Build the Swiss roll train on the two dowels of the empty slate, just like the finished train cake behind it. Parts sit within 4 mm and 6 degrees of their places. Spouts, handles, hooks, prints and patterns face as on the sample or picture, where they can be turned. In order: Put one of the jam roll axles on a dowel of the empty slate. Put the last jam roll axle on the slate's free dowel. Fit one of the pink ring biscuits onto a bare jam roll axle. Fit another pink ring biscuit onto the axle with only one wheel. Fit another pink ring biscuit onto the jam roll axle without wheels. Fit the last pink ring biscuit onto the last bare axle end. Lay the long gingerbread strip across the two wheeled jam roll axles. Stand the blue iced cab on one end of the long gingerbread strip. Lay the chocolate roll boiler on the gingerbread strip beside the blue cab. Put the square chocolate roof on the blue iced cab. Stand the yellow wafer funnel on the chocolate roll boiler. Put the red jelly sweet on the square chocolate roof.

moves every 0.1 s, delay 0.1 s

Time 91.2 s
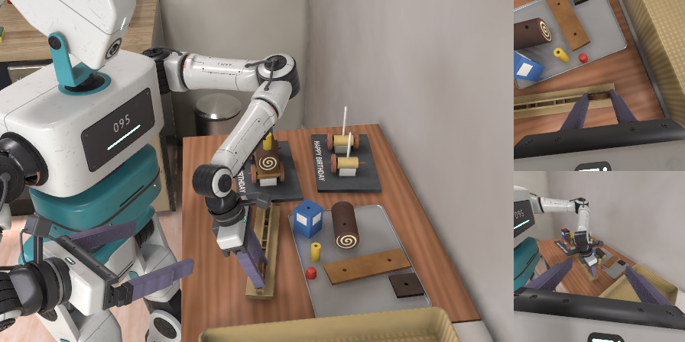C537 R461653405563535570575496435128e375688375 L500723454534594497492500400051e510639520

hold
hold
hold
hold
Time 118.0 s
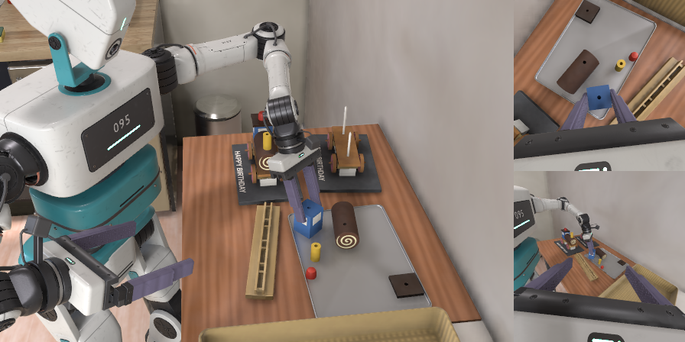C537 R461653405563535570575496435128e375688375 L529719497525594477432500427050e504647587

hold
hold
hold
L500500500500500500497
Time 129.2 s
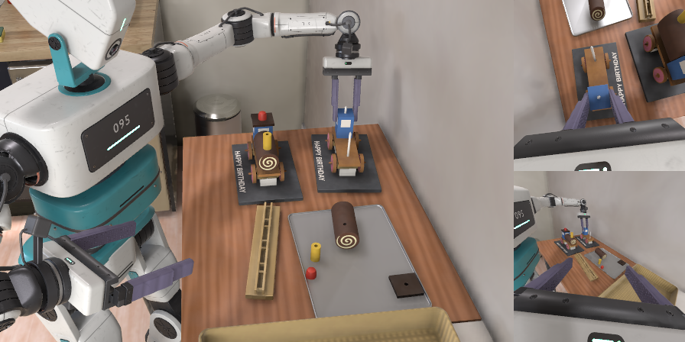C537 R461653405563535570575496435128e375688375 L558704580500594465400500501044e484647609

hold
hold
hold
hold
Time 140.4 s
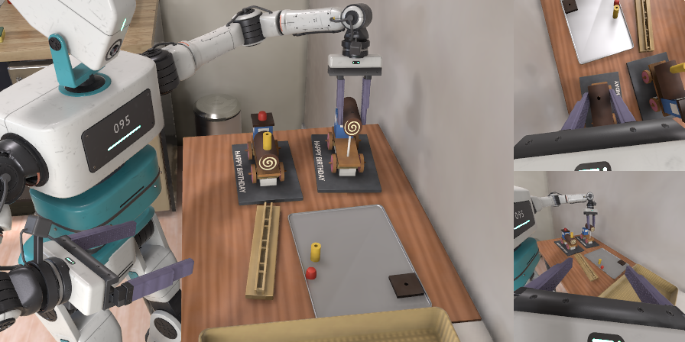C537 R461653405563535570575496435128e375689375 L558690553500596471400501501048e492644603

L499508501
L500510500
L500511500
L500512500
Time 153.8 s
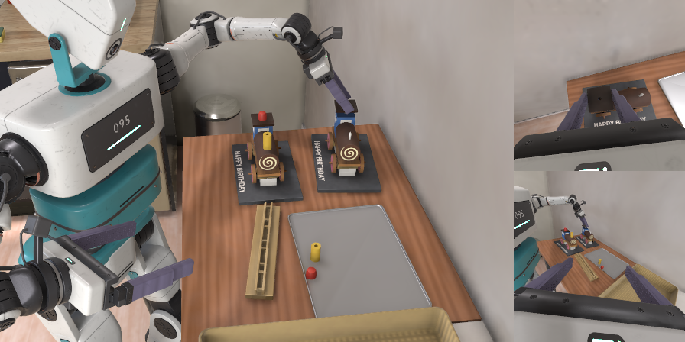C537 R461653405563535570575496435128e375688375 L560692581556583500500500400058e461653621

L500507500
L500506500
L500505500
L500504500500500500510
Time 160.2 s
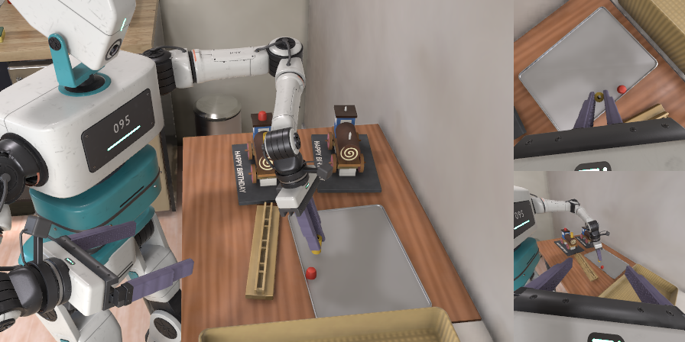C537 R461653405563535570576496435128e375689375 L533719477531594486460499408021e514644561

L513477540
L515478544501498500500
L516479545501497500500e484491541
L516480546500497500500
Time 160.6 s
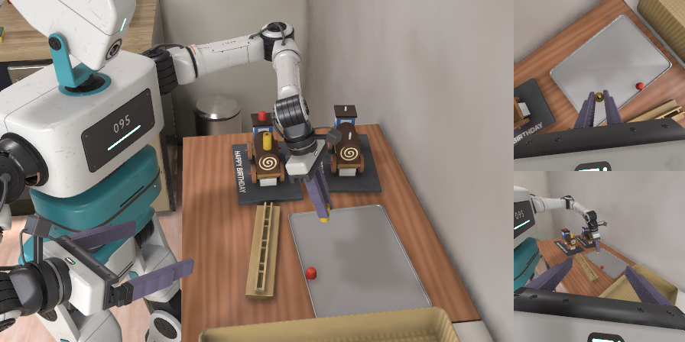C537 R461653405563535570576496435128e375689375 L539709496532594487463500407021e508641579

L516480546500497500500
L516481546501497500500
L516482545501497500500
L516482545
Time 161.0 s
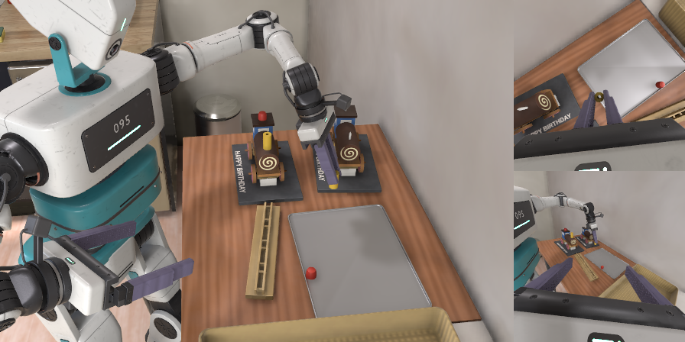C537 R461653405563535570576496435128e375689375 L546701516532594488467500406021e499641594

L516482545500498500500
L516482544500497500500
L515483542501497500500
L514485540501497500500
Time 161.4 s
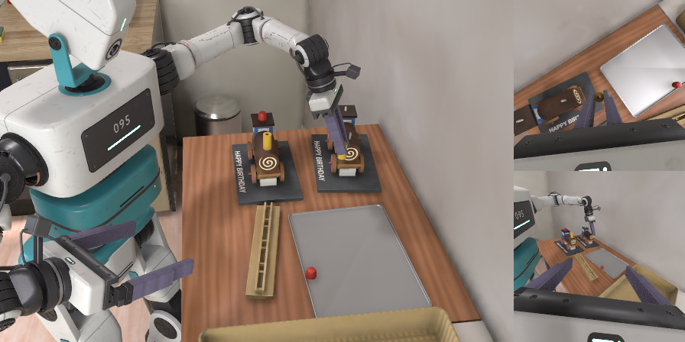C537 R461653406563535570576496435128e375689375 L552694533533594489470499405021e492642602

L514486539
L513488537501498500500
L511491532500498500500
L507498521500498500500
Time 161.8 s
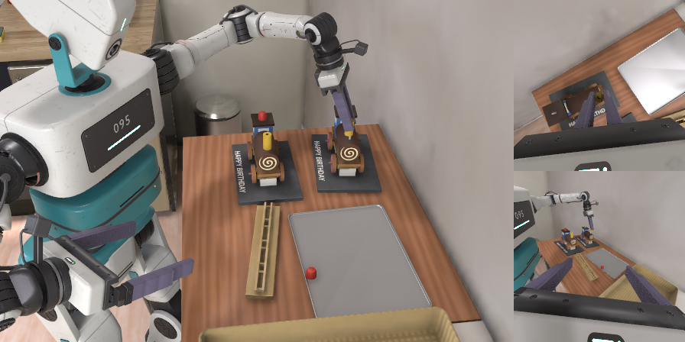C537 R461653405563535570575496435128e375689375 L558688551533594490473499404021e485644609

L504503511
L502505504
hold
hold
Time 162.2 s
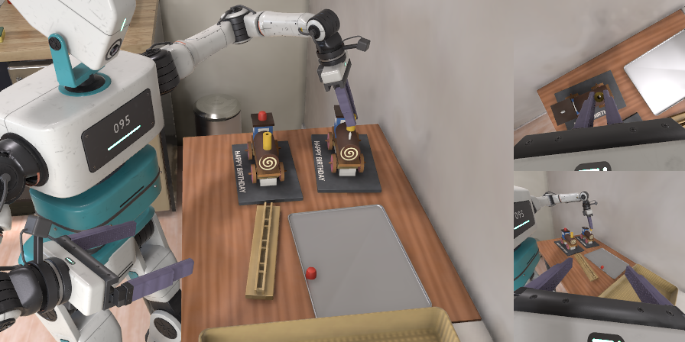C537 R461653405563535570575496435128e375689375 L559689554533594491474500403021e484645609

hold
L500503500
L501506500
L501508500
L500508500
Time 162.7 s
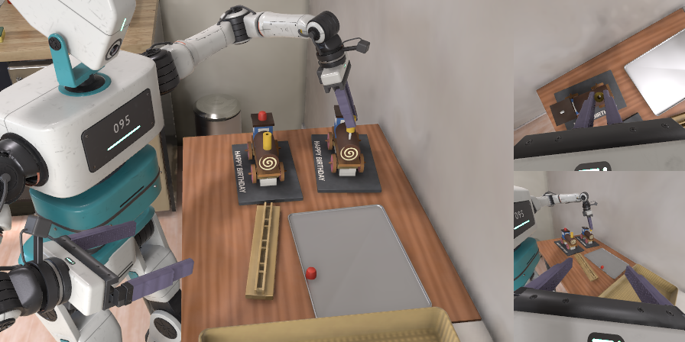C537 R461653405563535570575496435128e375689375 L559691553533594491474500403021e484645610

L499508500
L500507500
L500507500
L500506500
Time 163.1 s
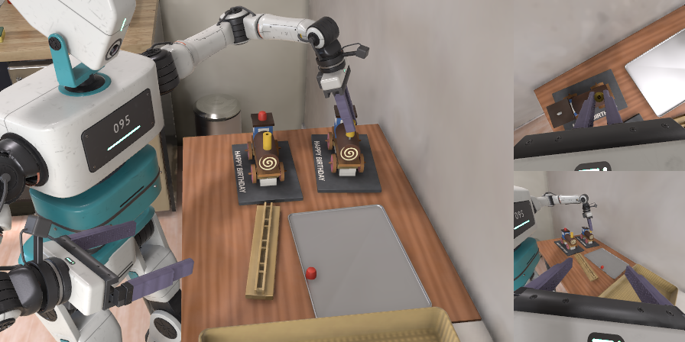C537 R461653405563535570575496435128e375689375 L559694553533594491474500403021e483646610

L500505500
L500504500500500500510
hold
hold
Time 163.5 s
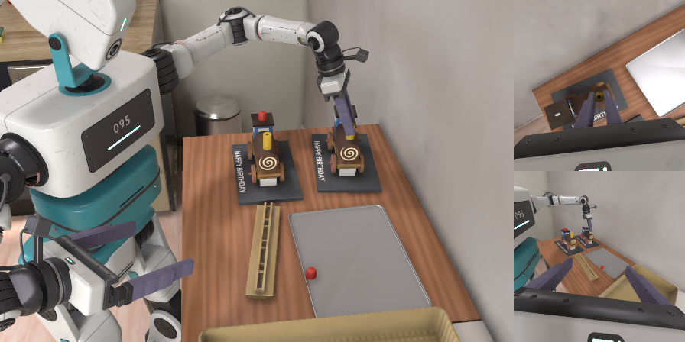C537 R461653405563535570575496435128e375689375 L559696554533594491474500403021e483646610

hold
hold
hold
hold
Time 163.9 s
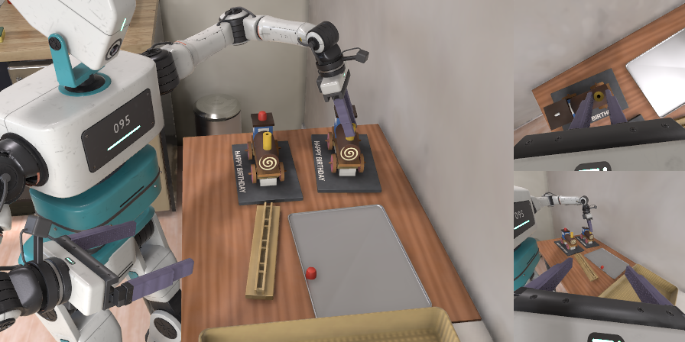C537 R461653405563535570575496435128e375689375 L559696554533594491474500403031e483646610

hold
L500495499
L500488498
L498479494500501500500
L496474487500503500500
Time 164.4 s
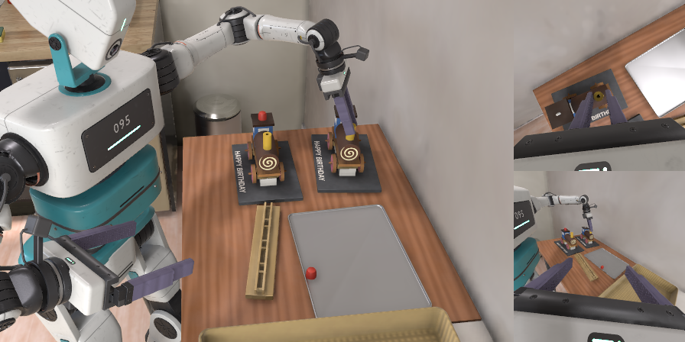C537 R461653405563535570575496435128e375689375 L559692553533594491474500403031e484645609

L491479471500506500500e511490490
L486490457500509500500e514487487
L484502450501510500500e517492485
L483511449500511500500e518495482
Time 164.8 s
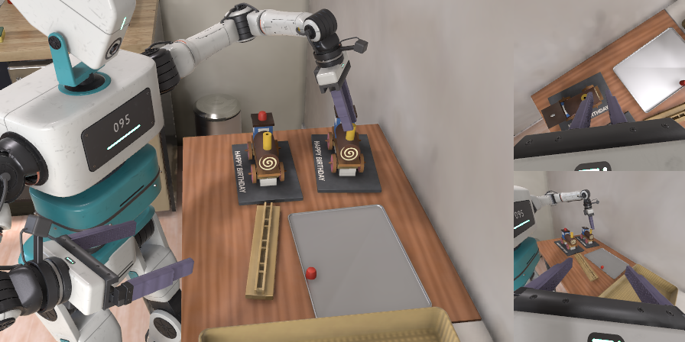C537 R461653405563535570575496435128e375688375 L555685539532594488464500407031e490641604

L483517450500511500500
L483518451499510500500
L483520451499510500500
L484521451500510500500
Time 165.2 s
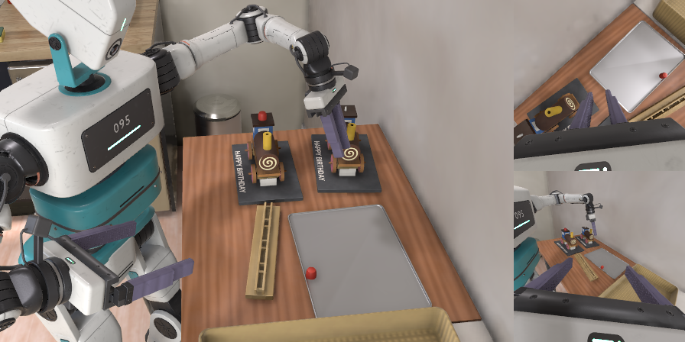C537 R461653405563535570575496435128e375688375 L547693517530594483450500413031e498640595

L484521451500510500500
L484520451499510501500e519498469
L484520453499510500500e517498469
L484520453499510500500e516500467
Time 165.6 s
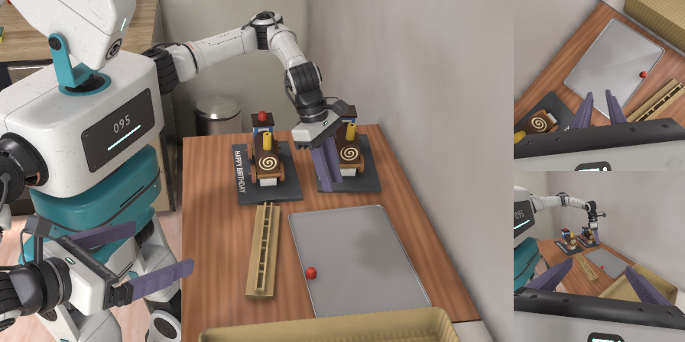C537 R461653405563535570575496435128e375688375 L540702496527594479438500422031e507639581

L484520454500510500500
L485519456500510500500
L486518458499509500500
L487518461499508500500
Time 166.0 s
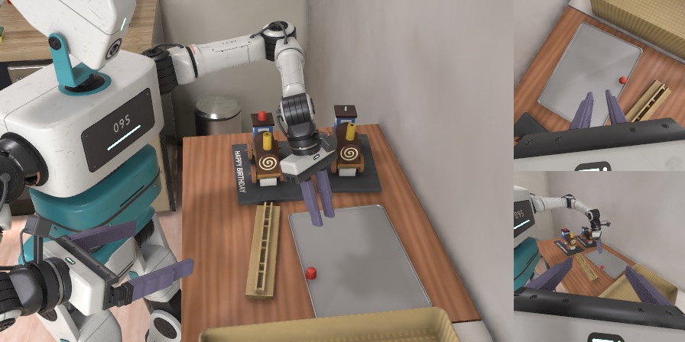C537 R461653405563535570575496435128e375688375 L533710476523594476427501432031e513641565

L487518464499507500500
L489518468500507500500
L493514478500505500500
L496510488499502500500
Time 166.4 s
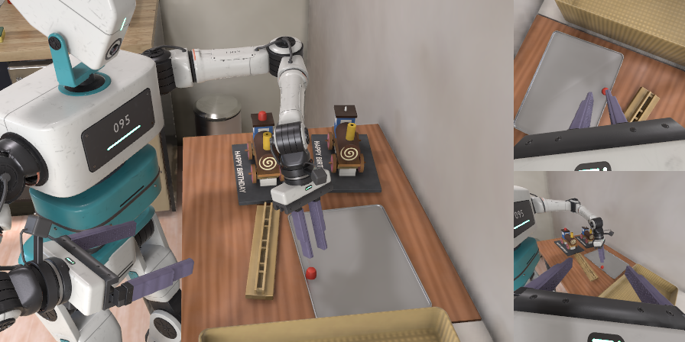C537 R461653405563535570575496435128e375688375 L529718461520594473420500440031e515645553

L498505495499501500500
hold
L500500500
hold
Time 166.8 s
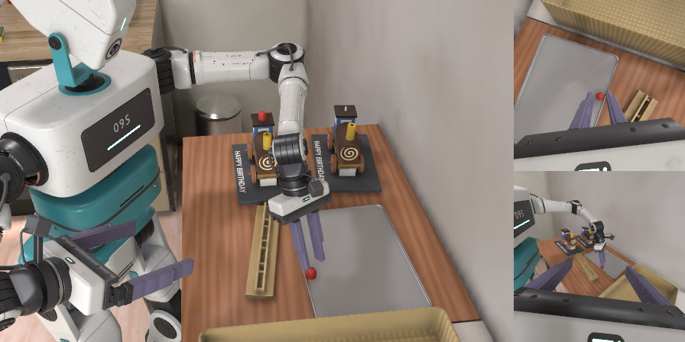C537 R461653405563535570575496435128e375688375 L528720459520594473419500441031e515646552

L500501500
L500505500
L500510501
L501515501
L501517500e500506498
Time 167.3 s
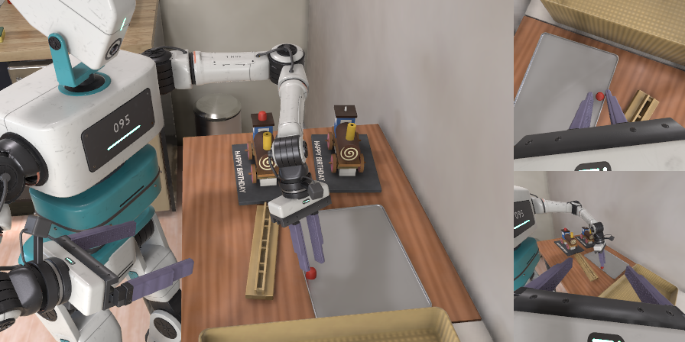C537 R461653405563535570575496435128e375688375 L528723459520594473419500441031e515648552

L500515499e500504498
L499511500e500504499
L500505500e500502500
hold
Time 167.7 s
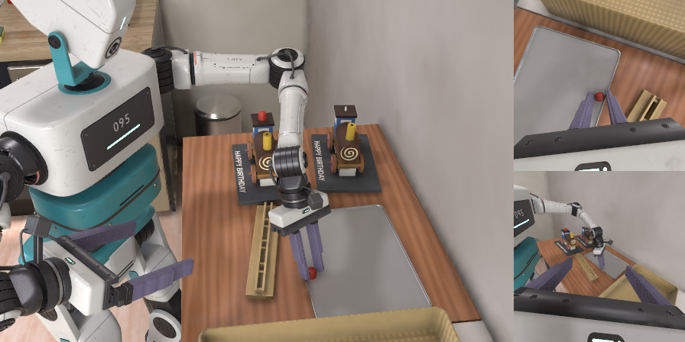C537 R461653405563535570575496435128e375688375 L528729459520594473419500441031e515649551

hold
L500500500500500500491
hold
hold
hold
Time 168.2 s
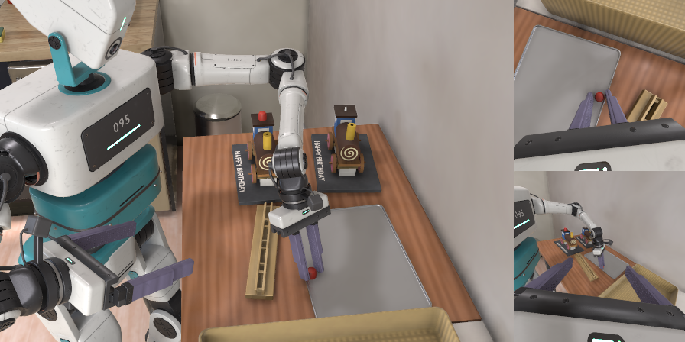C537 R461653405563535570575496435128e375688375 L528729459520594472419500441024e515649551

hold
hold
L501495501
L501489503
L502480508500498499500
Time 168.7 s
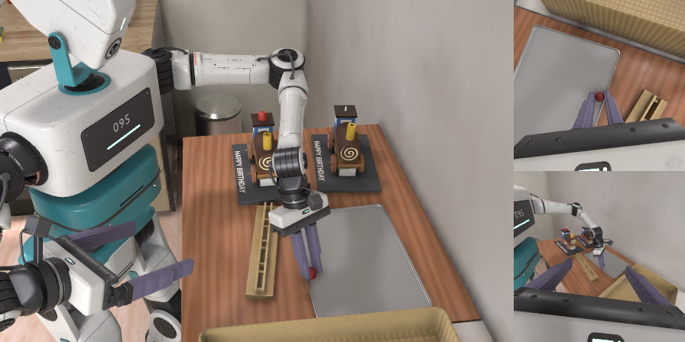C537 R461653405563535570575496435128e375688375 L528727459520594473419500441022e515648552

L504474515500496500500
L507471527500494500500
L510472538500492500500
L512475544500490500500
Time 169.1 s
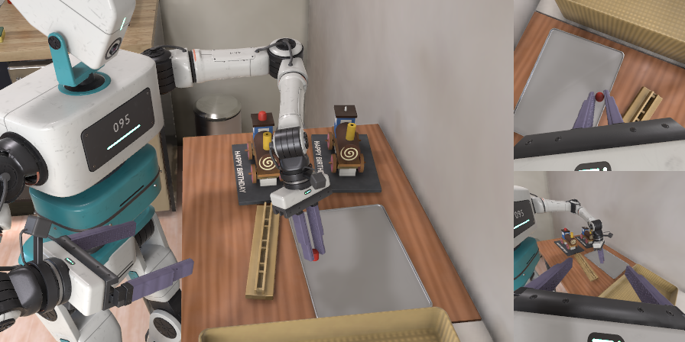C537 R461653405563535570576496435128e375688375 L530716468522594474423500436022e514643563

L513479546500490500500e488489540
L513481547501490500500
L513482548501489501500
L513483549500489501500
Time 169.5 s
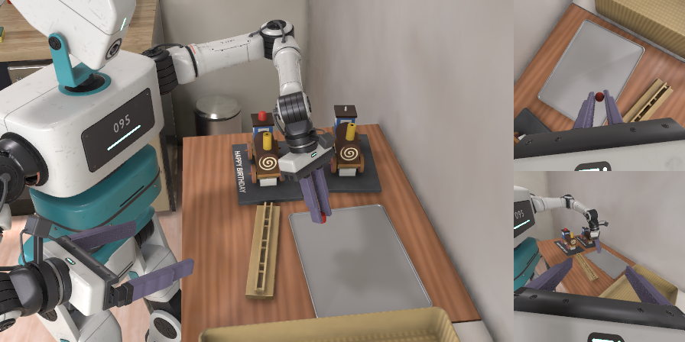C537 R461653405563535570576496435128e375688375 L536707488526594477434500425022e507640580

L513484549500489500500
L513484549501489500500
L513483549501489500500
L513484549501489500500
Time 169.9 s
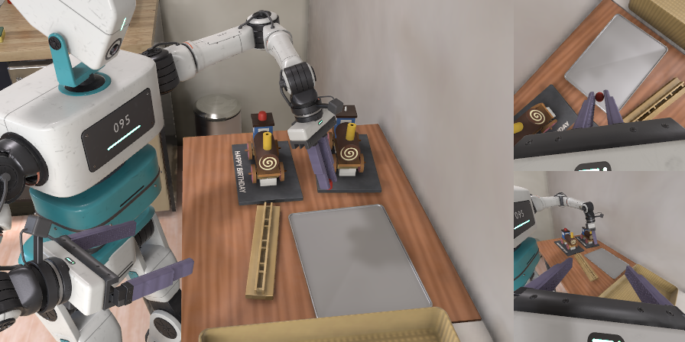C537 R461653405563535570576496435128e375688375 L541699510529594482448500415022e498641596

L513484549501489500500
L513484549501489500500
L513483548500490500500
L513483549500489500500
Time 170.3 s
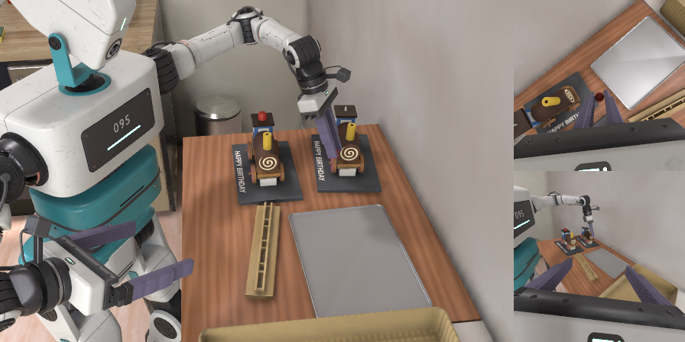C537 R461653405563535570576496435128e375688375 L547692531532594487462500407022e488643606

L513484549501489500500
L513485548501489500500
L513485546501490500500
L512487545500490500500
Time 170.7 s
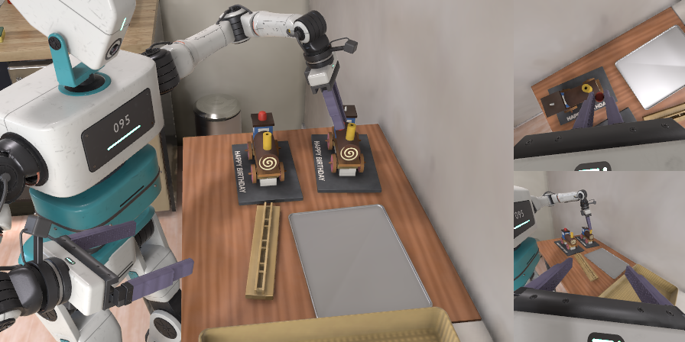C537 R461653405563535570575496435128e375688375 L552685553533594492478500403022e481645611

L511490545500490500500
L511494543501490500500
L511499540501491500500
L509507535501492499500
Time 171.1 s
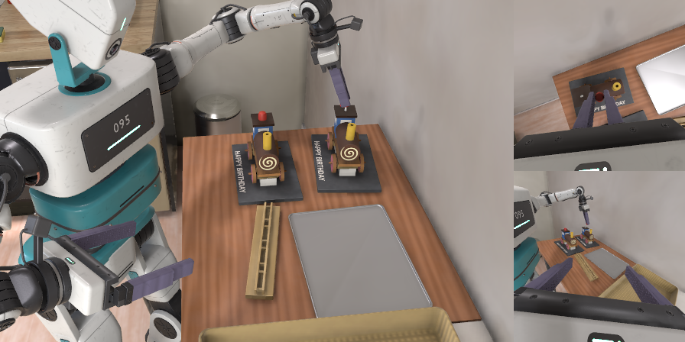C537 R461653406563535570575496435128e375688375 L557682571534594497492500400022e477647614

L507515527501494499500
L504517515
L501514505500499500500
L500508501
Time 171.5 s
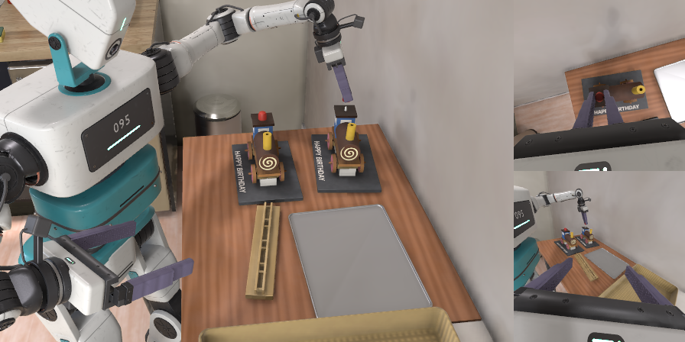C537 R461653406563535570575496435128e375688375 L559687581534594500499500400022e474648616

L500504500
hold
hold
hold
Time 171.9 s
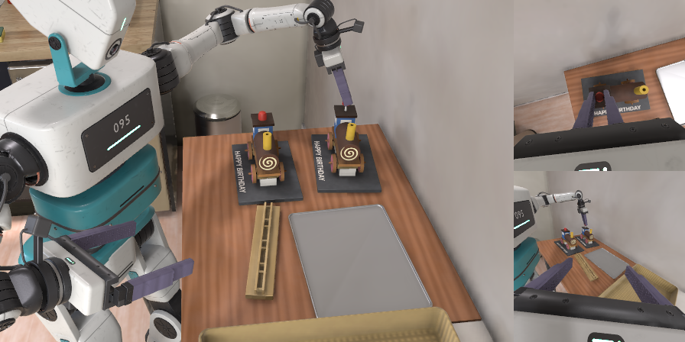C537 R461653405563535570575496435128e375688375 L559689581534594500499500400022e473648616

L500502500
L500505499500499501500
L499507499
L500507499
L500507500
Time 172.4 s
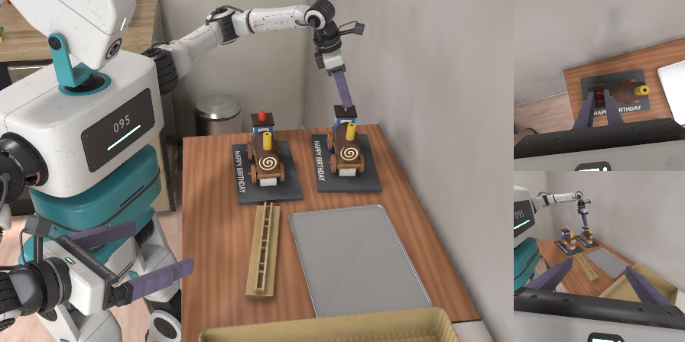C537 R461653405563535570575496435128e375688375 L559691581533594500500500400022e473648616

L500507500
L500507500
L500506500500500500511
L500503500
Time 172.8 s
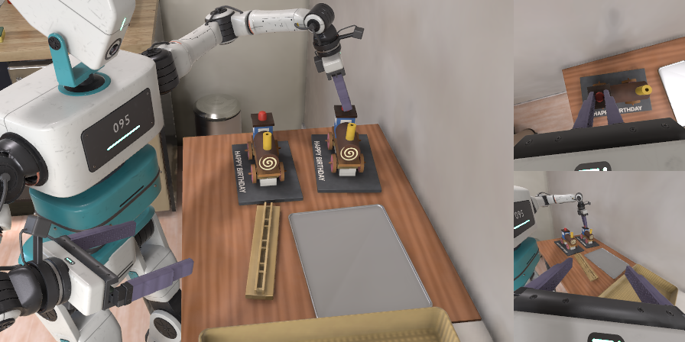C537 R461653405563535570575496435128e375688375 L559694581534594500500500400022e473648616

L500501500
L500500500
hold
hold
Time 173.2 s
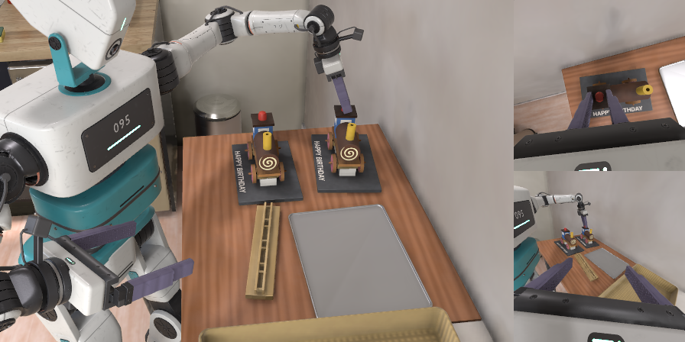C537 R461653405563535570575496435128e375688375 L559694581534594500500500400033e473648616

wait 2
L500496500
L500492500
L500487500
L501484500
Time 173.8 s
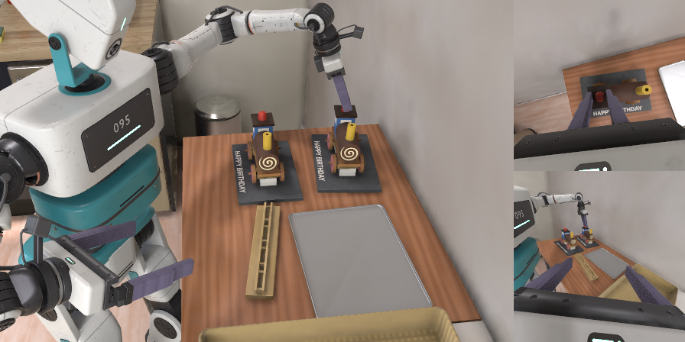C537 R461653405563535570575496435128e375688375 L559692581534594500500500400033e473648616

L503487500
L505493500
hold
hold
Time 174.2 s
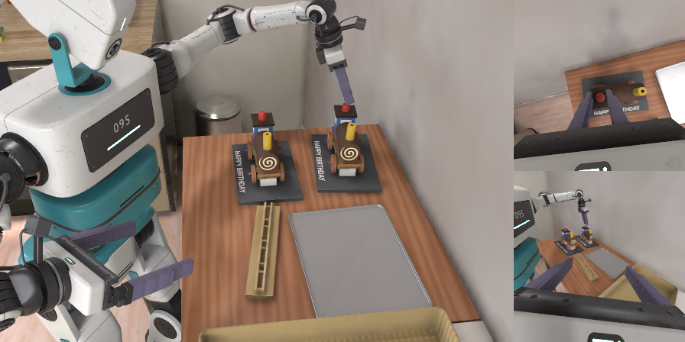C537 R461653405563535570575496435128e375688375 L561687581534594500500500400033e475647615

hold
L500500500500500500467
hold
hold
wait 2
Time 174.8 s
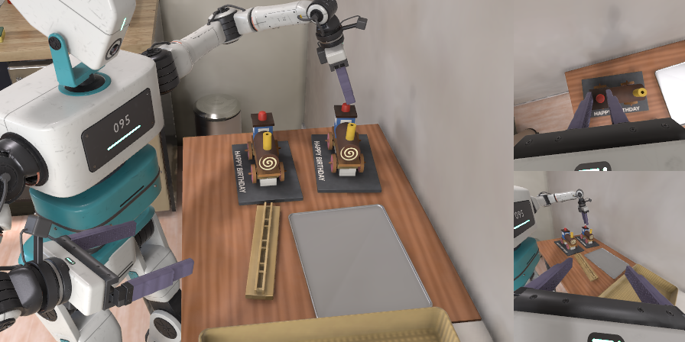C537 R461653405563535570575496435128e375688375 L561687581534594500500500400021e475647615

hold
hold
hold
L500501500
L500502500
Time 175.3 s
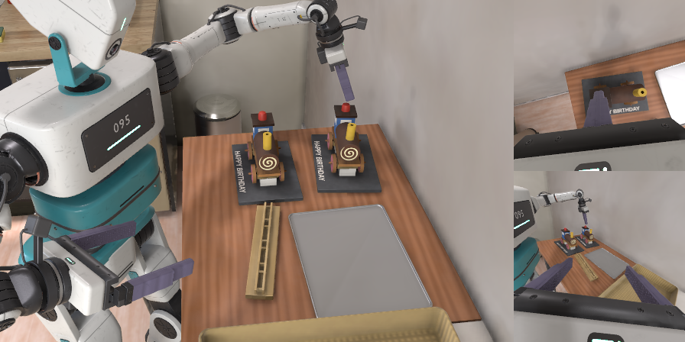C537 R461653405563535570575496435128e375688375 L561687581534594500500500400000e475647615

L500503500
L500503500
L500504500
L500505500
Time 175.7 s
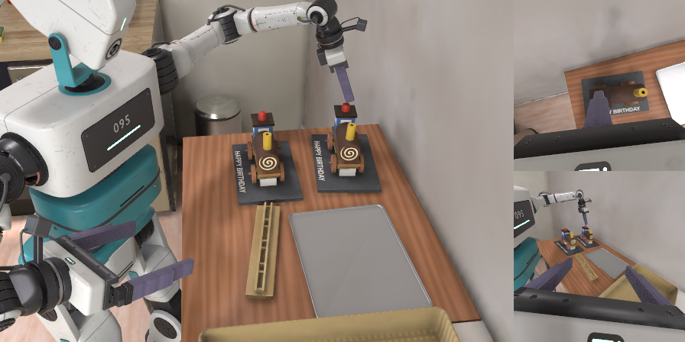C537 R461653405563535570575496435128e375688375 L561688581534594500500500400000e475647615

L500505500
L500504500
L500503500
L500505500
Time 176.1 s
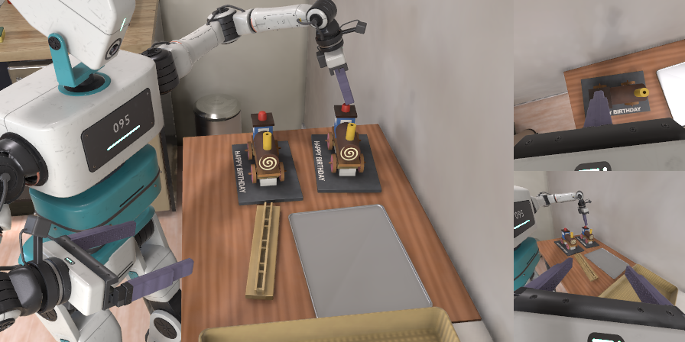C537 R461653405563535570575496435128e375688375 L561690581534594500500500400000e474647615

hold
hold
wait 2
L500499500
L500494500500500501540
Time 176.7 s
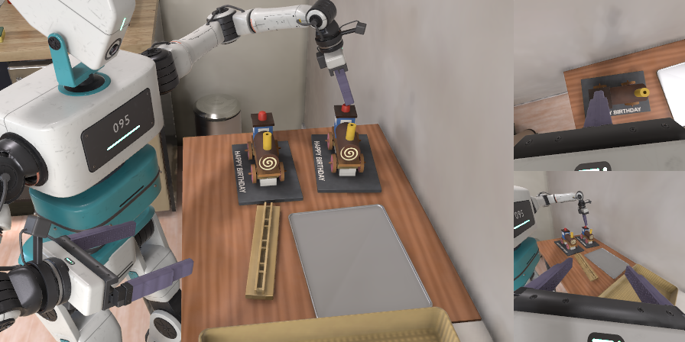C537 R461653405563535570575496435128e375689375 L561690581534594500500500400000e474647615

L500485500500500500540
L499478500500500500540
L497471499500500500540
L494467498500500500540
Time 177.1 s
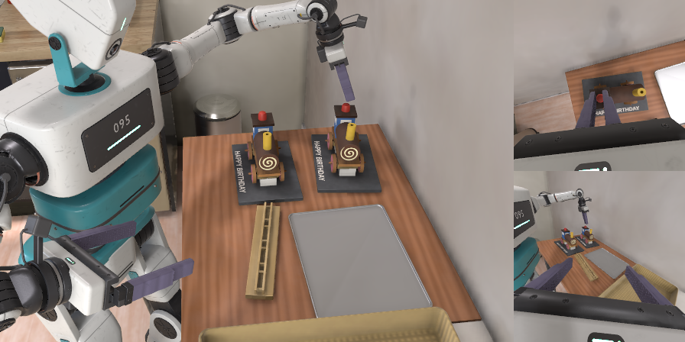C537 R461653405563535570575496435128e375688375 L560683581534594500500500400038e477647614

L488468497500500500540
L484473496500500500524
L486482496
L491490497
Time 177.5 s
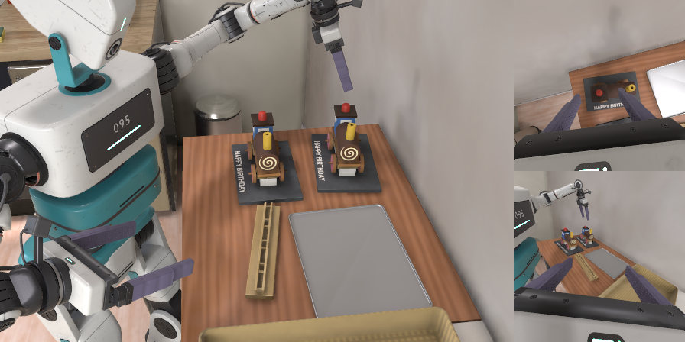C537 R461653405563535570575496435128e375688375 L555670580534594500500500400091e477646614

L496496499
hold
hold
hold
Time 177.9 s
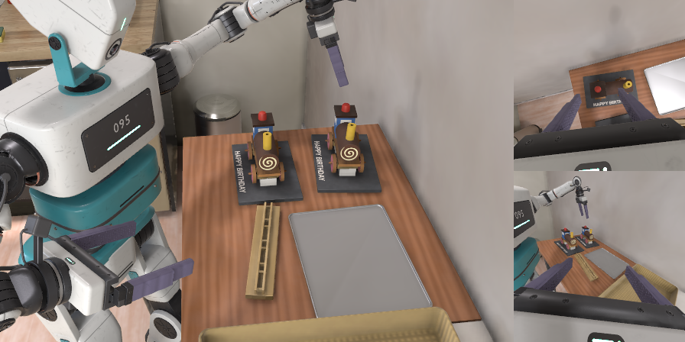C537 R461653405563535570575496435128e375688375 L553668579534594500500500400091e478645614

hold
hold
hold
hold
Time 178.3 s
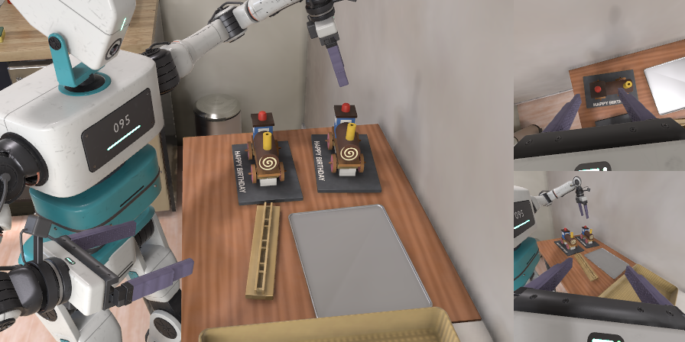C537 R461653405563535570575496435128e375688375 L553668579534594500500500400091e478645614

hold
hold
hold
hold
